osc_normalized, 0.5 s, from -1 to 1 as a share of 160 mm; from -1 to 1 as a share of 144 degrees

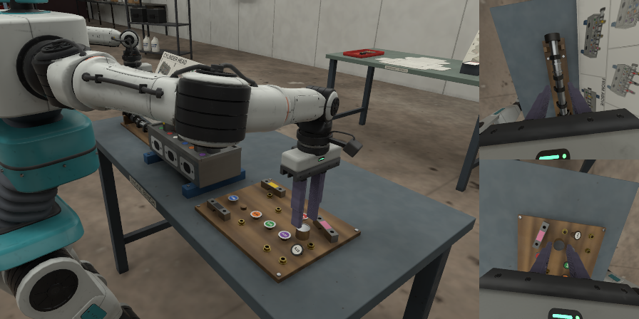R 389 -512 54, -1 1 -100, -99 15 1, 38. L 494 345 85, 0 0 -100, 99 -15 0, 45. Base. Camera -178 -865 504, 65 63 -43, 70 -71 1

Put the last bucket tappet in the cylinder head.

[0.004, 0.000, -0.030, 0.000, 0.000, 0.000, 0.41, 0.000, 0.000, 0.000, 0.000, 0.000, 0.000, 0.29, 0.000, 0.000, 0.000]
